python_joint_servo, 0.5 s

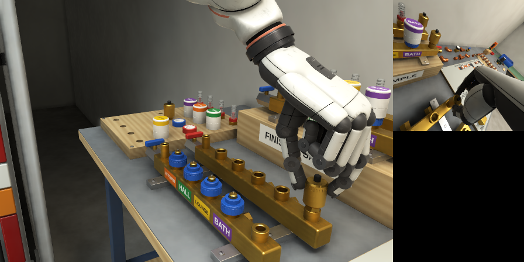R joints 37 21 86 -43 54 37, 577 -458 967, 0 1 -100, 30 -95 -1, 12, tips 17 44 175, 24 90 177, 9 64 89, -14 61 80, -31 59 72. Torso joints 403. Base. Camera 153 -672 1202, 62 70 -34, 75 -66 2
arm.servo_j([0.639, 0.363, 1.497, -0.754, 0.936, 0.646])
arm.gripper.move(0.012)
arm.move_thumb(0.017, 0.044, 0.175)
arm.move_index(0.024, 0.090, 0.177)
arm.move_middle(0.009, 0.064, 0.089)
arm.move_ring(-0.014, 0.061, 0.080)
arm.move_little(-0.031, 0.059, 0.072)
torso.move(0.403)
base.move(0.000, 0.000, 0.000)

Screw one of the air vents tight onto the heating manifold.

arm.servo_j([0.636, 0.365, 1.494, -0.764, 0.946, 0.659])
arm.gripper.move(0.019)
arm.move_thumb(0.017, 0.038, 0.175)
arm.move_index(0.023, 0.096, 0.177)
arm.move_middle(0.009, 0.064, 0.091)
arm.move_little(-0.031, 0.059, 0.073)
